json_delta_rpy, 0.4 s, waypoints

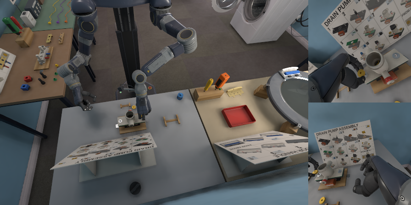R 488 -258 150, 28 68 -68, 93 -38 0, 16, tips 18 25 106, 17 69 108, 6 43 74, -10 40 66, -21 39 60. L 581 0 108, 0 0 -100, -100 1 0, 19, tips 16 -29 124, 23 -62 125, 7 -63 125, -10 -42 56, -22 -41 52. Base. Camera 939 -21 863, -49 13 -86, 21 98 3

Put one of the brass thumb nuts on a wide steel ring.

{"right": {"thumb": {"thumb_x": -0.1, "thumb_y": 0.1, "thumb_z": 0.3}, "index": {"index_x": 0.0, "index_y": -0.1, "index_z": 0.0}, "middle": {"middle_x": 0.0, "middle_y": 0.0, "middle_z": -0.2}, "ring": {"ring_x": 0.0, "ring_y": -0.1, "ring_z": -0.2}, "little": {"little_x": 0.2, "little_y": 0.0, "little_z": 0.0}}, "left": {"position": {"x": 0.2, "y": 0.3, "z": -11.1}, "rotation": {"roll": 0.0, "pitch": 0.0, "yaw": 0.1}, "grip": 0.04, "thumb": {"thumb_x": 0.4, "thumb_y": -7.4, "thumb_z": -1.7}, "index": {"index_x": -0.6, "index_y": 3.8, "index_z": -1.0}, "middle": {"middle_x": -0.2, "middle_y": 4.7, "middle_z": -1.8}, "ring": {"ring_x": -0.2, "ring_y": -0.2, "ring_z": -0.3}, "little": {"little_x": 0.7, "little_y": 0.9, "little_z": 0.8}}, "base": {"forward": 0.1, "left": 0.0, "turn_left": 0.0}}
